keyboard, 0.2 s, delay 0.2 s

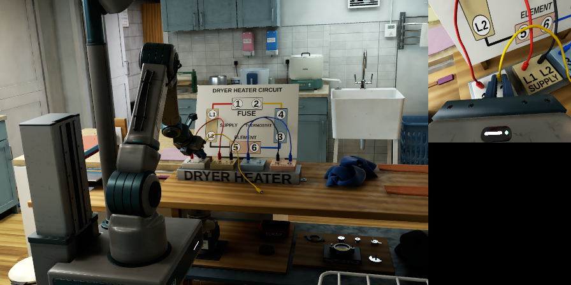R -72 471 1659, 41 67 61, 83 0 -56, 11. Base. Camera 556, -1 25 97, 100 5 0

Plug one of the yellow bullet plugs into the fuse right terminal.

> r7 x10
